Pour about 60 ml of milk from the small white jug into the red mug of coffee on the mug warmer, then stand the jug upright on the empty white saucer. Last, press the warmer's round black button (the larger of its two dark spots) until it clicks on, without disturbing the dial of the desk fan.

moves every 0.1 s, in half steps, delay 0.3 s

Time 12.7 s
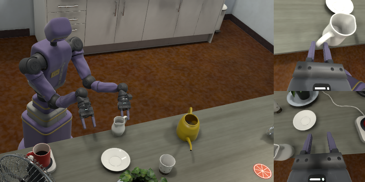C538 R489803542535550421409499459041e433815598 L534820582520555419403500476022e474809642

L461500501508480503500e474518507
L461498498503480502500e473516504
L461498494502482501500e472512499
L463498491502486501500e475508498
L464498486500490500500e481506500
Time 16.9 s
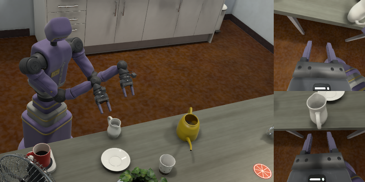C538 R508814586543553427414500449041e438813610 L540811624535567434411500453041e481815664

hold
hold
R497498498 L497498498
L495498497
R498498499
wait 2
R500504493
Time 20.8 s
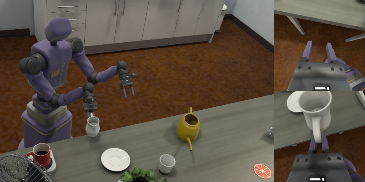C538 R486814562515558420402501482012e432817602 L539811623535567434412500453041e481815664

R444484464507534500500e514490500
R444482462508534498500e514488493
R440482459508534498500e515484491
R436482455508532498500e514484483
R438482453509530497500e514484478
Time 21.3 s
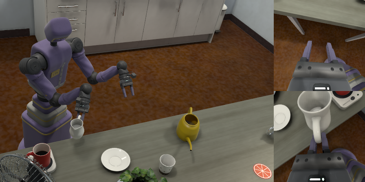C538 R471810553488565425401500516012e435815602 L539811623535567434412500453041e481815664

R445482455509524497500e516482479
R457484460507516497500e514482485
R471488472503510499500e513486491
R485492483502504501500e510490495
R493494493500502500500e507492497
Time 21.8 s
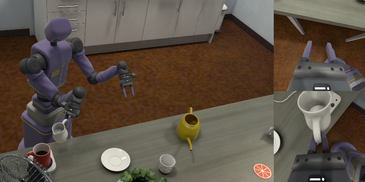C538 R456807540474573437408501539012e438811598 L539811623535567434412500453041e481815664

hold
hold
hold
hold
hold
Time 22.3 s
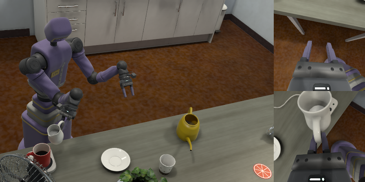C538 R454806538472574439409500541012e439809597 L539811623535567434412500453041e481815664

R499498502
R499498502497500501500
hold
hold
R497494501503500499500
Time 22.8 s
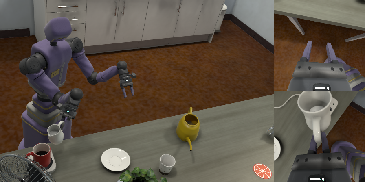C538 R454806538472574438409500541012e439810597 L539811623535567434412500453041e481815664

R495490497507500497500
R493486493513500494500
R491480487520500491500
R489472481525500487500e532448476
R485466476528498487500e542428479
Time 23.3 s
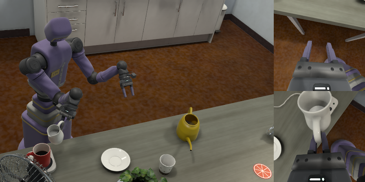C538 R454805537474578443409500541012e441807595 L539811623535567434412500453041e481815664

R485462479529498485500e540418475
R487460480530500486500e529412469
R488462478529500488500e518408464
R487464480528498487500e507412464
R489468484525498487500e497422465
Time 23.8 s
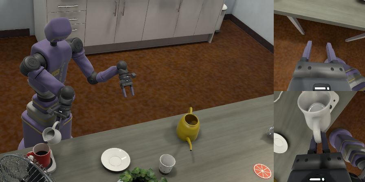C538 R451797531486594469409500541012e450788588 L539811623535567434412500453041e481816664

R491474487521500490500e490436467
R493482493517500492500e488448474
R495486497513500494500e488462478
R495488497512500493500e485472479
R495490497512500493500e484474480
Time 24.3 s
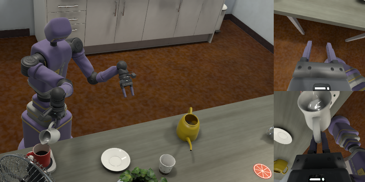C538 R448790526498600493408500540012e449768579 L539811623535567434412500453041e481815664

R495490497510500495500e485470483
R496490500509500497500e485474483
R496490500508500495500e484480480
R496492500508500495500e484480480
R496492500508500495500e483482482
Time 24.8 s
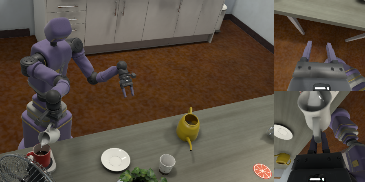C538 R448788524503600506408500540012e445761575 L539811623535567434412500453041e481815664

R497492498508500495500e478482479
R496492500508502495500e477484480 Le501496498
R496492500507502497500e477486480 Le502498497
R496492500507500497500e475486479 Le502498497
R496492500507500497500e475486479
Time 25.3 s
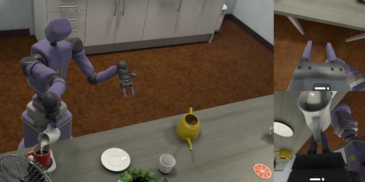C538 R447787523508599514409501541012e441756571 L539811623535567434412500453041e481815664

R494492501505500496500e479488484
R496494502504500498500
hold
R497496505501500498500
R497496505501500498500
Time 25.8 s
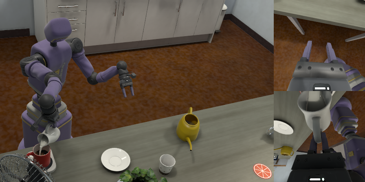C538 R447786522510597521409501541012e436752567 L539811623535567434412500453041e481816664

hold
R497498505500500500500
hold
hold
hold
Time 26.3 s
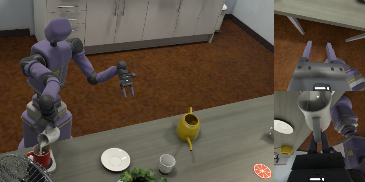C538 R447785522511597522409501541012e435752566 L539811623535567434412500453041e481816664

R501502510490500505500
R504510517476500511500
R505514522470500514500e560516558
R505514522467500514500e555520566
R504514519466500516500
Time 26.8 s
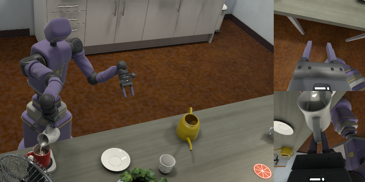C538 R447787523507599513409501541012e441754571 L539811623535567434412500453041e481816664

R504518519468500517500
R503520521470500514500e532554554
R505524522470500514500e518604538
R516524527470496514500e500636526
R529526533470492514500e484628525
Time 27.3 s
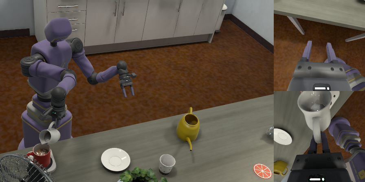C538 R449792528493598482409501541012e454763590 L539811623535567434412500453041e481816664

R534524532471486512500e477602525
R536522525475482510500e476574523
R530516517481484507500e481548514
R520508510488490504500e488526507
R509502504492494502500
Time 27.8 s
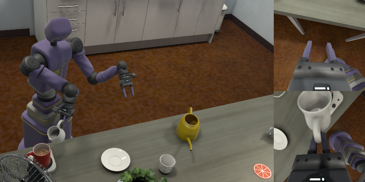C538 R458799535485587454405501531012e451794599 L539811623535567434412500453041e481815664

hold
hold
hold
hold
hold
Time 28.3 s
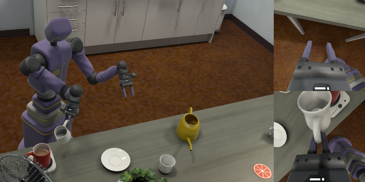C538 R461801537487584447403501525012e449798600 L539811623535567434412500453041e481815664

R496496500
hold
hold
R503500502494498501500
R511502505492494502500e491512499
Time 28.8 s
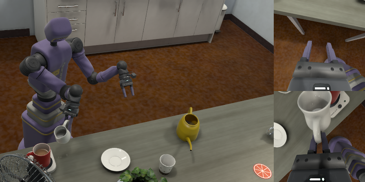C538 R461801536487584448403501525012e449798600 L539811623535567434412500453041e481815664

R525506506489486502500e485522497
R534510505483480504500e483526501
R544512505479474503500e479530496
R551512502480470501500e475530487
R554512497481470500500e475524479
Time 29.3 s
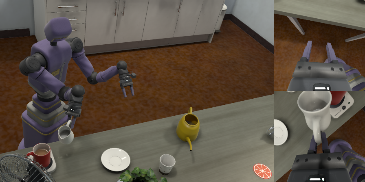C538 R466803537491579439401500516012e446802601 L539811623535567434412500453041e481815664

R555512495481468500500e480516483
R556512493482468498500e488510490
R559510490483468496500
R559510486483466496500
R560510484484466495500
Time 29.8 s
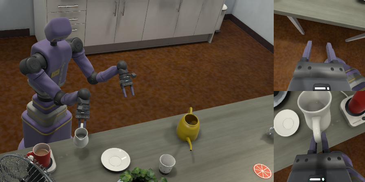C538 R482807536511567426401500486012e440808598 L539811623535567434412500453041e481815664

R564508482487466494500
R565508480487466494500
R566508478490464494500
R568508479493464496500
R562510481497466498500
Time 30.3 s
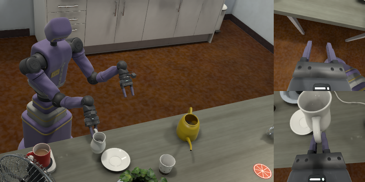C538 R501811531537556426411499455012e440808594 L539811623535567434412500453041e481815664

R552512481498472499500
R532510487499482497500e516464482
R512508496498490496500e512480496
R502502501
hold
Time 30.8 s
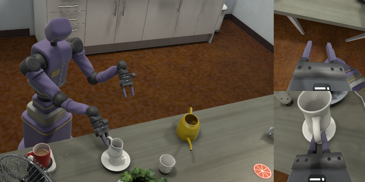C538 R517816526557555439427499432012e443799586 L539811623535567434412500453041e481815664

hold
hold
hold
hold
R495494504
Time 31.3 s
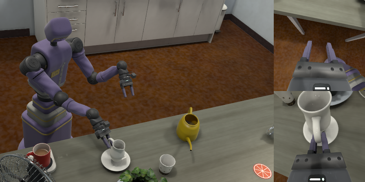C538 R518816526559554439428500430012e444798586 L539811623535567434412500453041e481815664

hold
hold
hold
R493504503
R493512503
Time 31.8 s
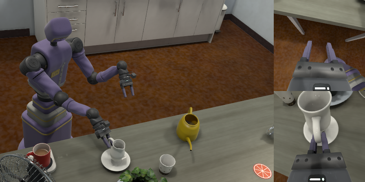C538 R518816526559554439428500430012e444799587 L539811623535567434412500453041e481815664

R493524503499500497500
R493530503
R493524503
R494514501
hold
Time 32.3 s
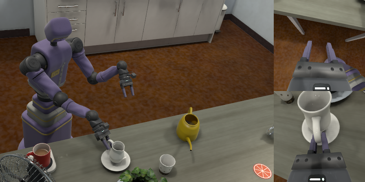C538 R518822526559553439428500430012e443800587 L539811623535567434412500453041e481815664

R495498504
hold
hold
R494498501502500501528
hold
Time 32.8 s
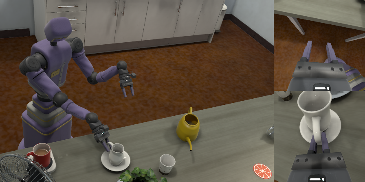C538 R518824526559553439428500430012e443800587 L539811623535567434412500453041e481815664

hold
hold
hold
hold
R490494508
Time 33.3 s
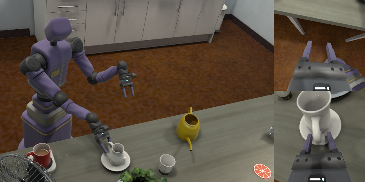C538 R518824526559554439428500430040e443800587 L539811623535567434412500453041e481815664

R484490514
R473486523
R462478530
R444472535502506501500
R430468538505512503460
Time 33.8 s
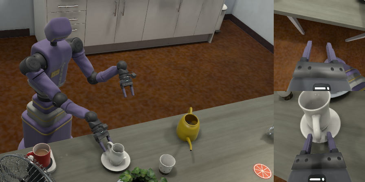C538 R515823529559554440428500430040e441804590 L539811623535567434412500453041e481815664

R416468531507518504500
R404470519507520504500e478526524
R399476506509522504500
R395480497509522504500
R396486488508522505500
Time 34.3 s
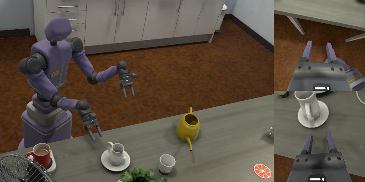C538 R495814538550557436421501439023e434815600 L539811623535567434411500453041e481815664

R396490481508522505500
R396494476510522506500
R397498472510522506500
R398502466508524505500
R399506461508524505500e491500477
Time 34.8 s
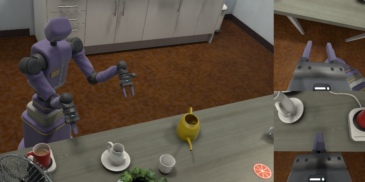C538 R467811534535565432410502456000e428819601 L539811623535567434411500453041e481815664

R401512458508522505500e502494482
R407518457508522505500e506492480
R418528454508522505500e509490482
R431536456507518504500e500494481
R453540465503512502500
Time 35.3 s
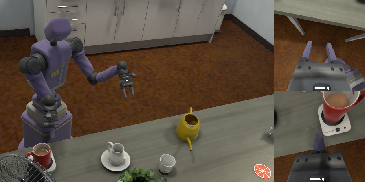C538 R440814524518572433403501476000e426819595 L539811623535567434411500453041e481815664

R470542476502506501500
R487532487
R495520497
R497510501
hold
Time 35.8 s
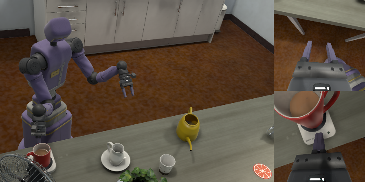C538 R429824515511575434401500485000e424819593 L539811623535567434412500453041e481815664

hold
hold
hold
hold
R502500501
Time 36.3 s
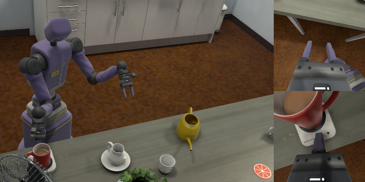C538 R429826515510574434401500485000e424820594 L539811623535567434412500453041e481815664

hold
R502498501
hold
hold
hold
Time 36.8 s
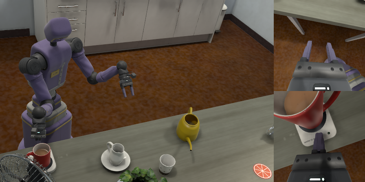C538 R430826515510574434401500485000e424820594 L539811623535567434412500453041e481815664

R497504501
R497508501
R499508502
R498508503
R498508503
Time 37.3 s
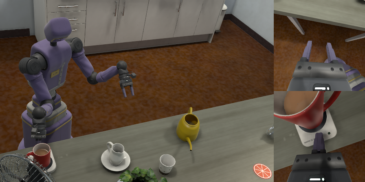C538 R430827515510574434401500485000e424820594 L539811623535567434412500453041e481815664

R496510502
R497512501
R497500501500500500500
R497500501502500501500
hold
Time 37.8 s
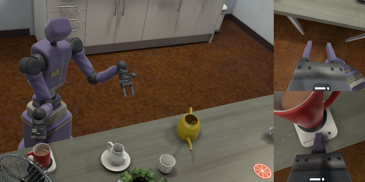C538 R430828515511573433401500485000e423820595 L539811623535567434412500453041e481815664

hold
hold
hold
R496492502
R498482503502500501540
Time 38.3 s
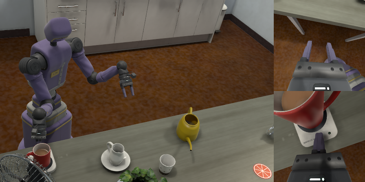C538 R430828515510574433401500485000e423820595 L539811623535567434412500453041e481815664

R496464509502500501540
R495450516500500500540
R494444525500500500533e529480495
R495444534e536478499
R493450541
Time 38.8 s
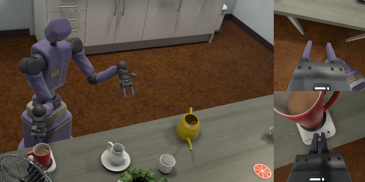C538 R429821517510574434401500485022e425819593 L539811623535567434412500453041e481815664

R492460538e524486503
R493472529e525484506
R495482518e520488506
R496492509
hold
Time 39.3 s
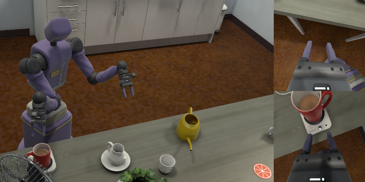C538 R428808526510574434401500485041e433814594 L539811623535567434412500453041e481815664

hold
hold
hold
hold
hold
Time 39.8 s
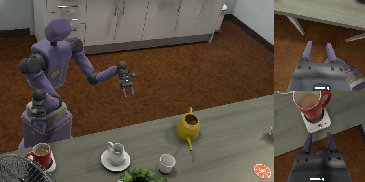C538 R428808527510575434401500485041e434813594 L539811623535567434412500453041e481815664

hold
hold
hold
hold
hold
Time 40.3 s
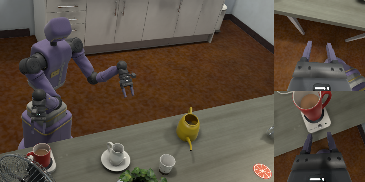C538 R428808527510575434401500485041e434813594 L539811623535567434412500453041e481815664

hold
hold
hold
hold
hold
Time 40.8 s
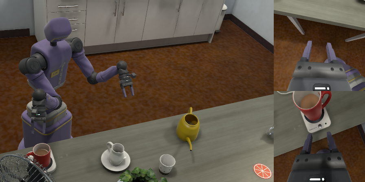C538 R428808527510575434401500485041e434813594 L539811623535567434412500453041e481815664

done
